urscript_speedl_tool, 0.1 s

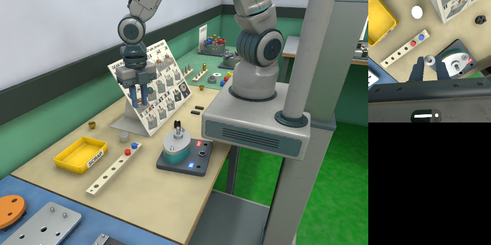R -143 359 708, -1 100 0, 80 1 60, 23. Base. Camera 550, 0 52 85, 100 0 0

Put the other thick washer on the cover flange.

speedl(in_tool([-0.235, 0.046, 0.153, 0.00, 0.01, -0.26]), a=5)
rq_move(221)
set_base([0.000, 0.000, 0.00])
